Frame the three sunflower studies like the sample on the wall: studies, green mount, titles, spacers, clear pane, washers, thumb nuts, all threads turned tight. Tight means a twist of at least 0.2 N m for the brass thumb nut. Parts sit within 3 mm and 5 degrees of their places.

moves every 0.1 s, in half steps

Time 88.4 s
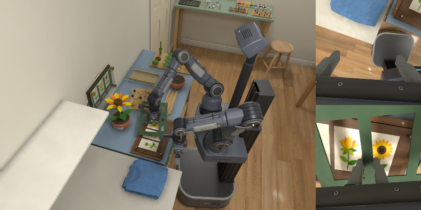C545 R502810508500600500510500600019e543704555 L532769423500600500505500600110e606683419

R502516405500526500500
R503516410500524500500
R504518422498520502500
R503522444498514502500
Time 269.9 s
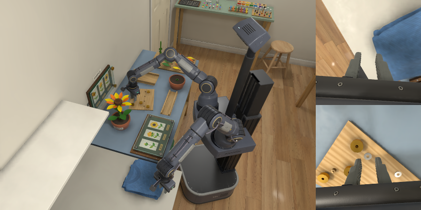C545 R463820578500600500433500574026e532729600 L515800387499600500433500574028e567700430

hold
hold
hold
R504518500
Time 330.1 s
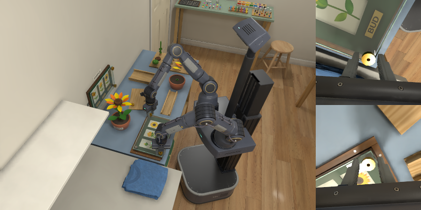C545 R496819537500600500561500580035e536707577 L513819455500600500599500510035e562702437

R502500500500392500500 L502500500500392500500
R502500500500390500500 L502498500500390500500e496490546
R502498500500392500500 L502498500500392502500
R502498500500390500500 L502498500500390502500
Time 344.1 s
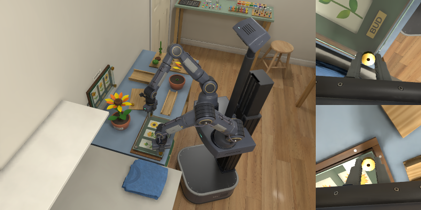C545 R496819537500600500569500573024e536706577 L513819455500600500600500500024e562702436

R502496500500608500500 L502498500500608500500
R502496500500610500500 L502498500500610500500
R502496500500610500500e505488472 L502498500500610500500
R502496500500608500500 L502498500500606500500
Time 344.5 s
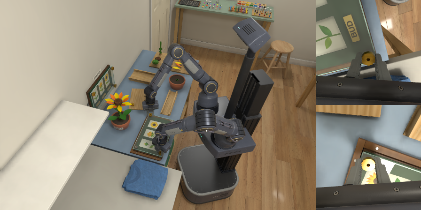C545 R496819537500600500600500502024e538703570 L513819455500600500570500428024e563705429

R502496500500608500500 L502498500500606500500
R502496500500600500500 L502496498500602500500
R500496500500566500500 L502496498500568500500
hold
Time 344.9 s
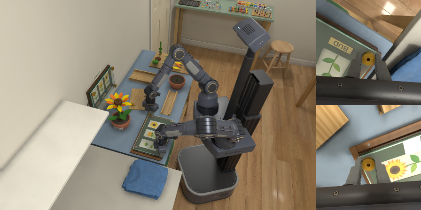C545 R496819536500600500580500441024e539701564 L513819455500600500511500401024e563709423

hold
hold
R502496502500500500511 L502496500498500500511
hold
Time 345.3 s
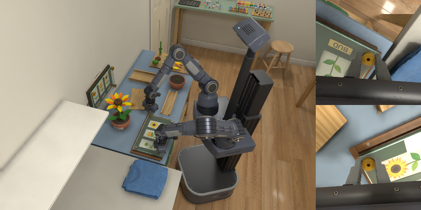C545 R496819536500600500579500439024e539701564 L513819455500600500509500400024e563709423

hold
hold
hold
hold
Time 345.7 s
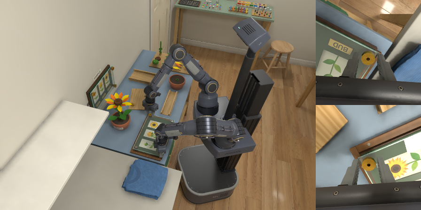C545 R496819537500600500579500439035e539701564 L513819455500600500509500400035e563709423

R504500500500476500500 L502500500500476500500
R504498500500436500500 L502500500502434500500
R502498500500404500500 L502498500502404500500
R502498500500394500500 L502498500500394500500
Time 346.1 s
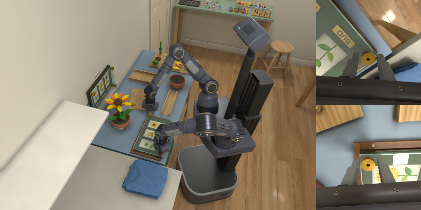C545 R496819537500600500599500484035e539702567 L513819455500600500556500417035e563707426

R502500500500390500500 L502498500500390500500e497480542
R502498500500392500500 L502498502500392500500
R502498500500390500500e492518533 L502498500500392500500
R502498498500392502500 L502498500500392500500
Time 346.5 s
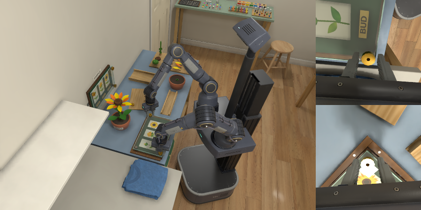C545 R496819537500600500581500558035e537704573 L513819455500600500598500480035e562703434

R502500500500390500500 L502498500500390500500
R502498500500392500500 L502498500500392500500
R500498500500392500500e490522531 L502500500500392500500
R502498498500390500500 L502500500500390500500
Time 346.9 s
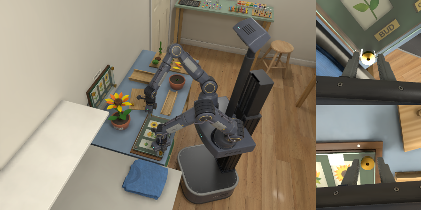C545 R496819537500600500516500599035e536708579 L513819455500600500583500556035e562701441

R502500500500392500500 L502498500500392500500
R502500500500392500500 L502498500500392500500
R502498500500390500500e493524527 L502498500500392500500
R502498498500392500500 L502500500500392500500
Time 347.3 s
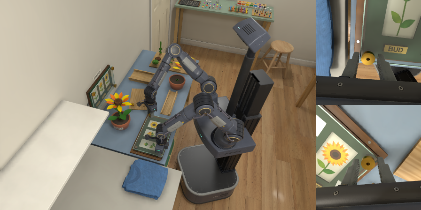C545 R496819537500600500442500581035e535712585 L513819455500600500520500598035e562699450

R502498500500392500500 L502500500500392500500
R502498498500390500500 L502498498500390500500
R502498500500390500500e493526523 L502498498500392500500
R502500498500394500500 L502500500500394500500
